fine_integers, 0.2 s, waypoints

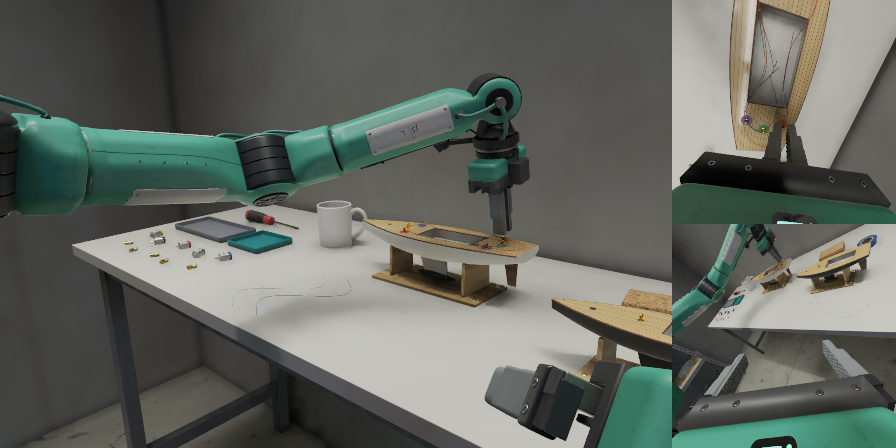R 608 -67 975, -2 90 -43, 89 -18 -42, 110. L 733 554 922, 13 10 -99, 67 72 16, 8. Camera 477 -300 1153, -2 97 -25, 100 1 -4
60848,-6659,97460,-17722,-10982,-6711,11000,73290,55449,92199,11137,28378,2179,796

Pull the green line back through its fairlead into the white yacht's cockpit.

60796,-6640,97496,-17716,-10988,-6729,11000,72474,56228,91648,10714,28491,1526,898
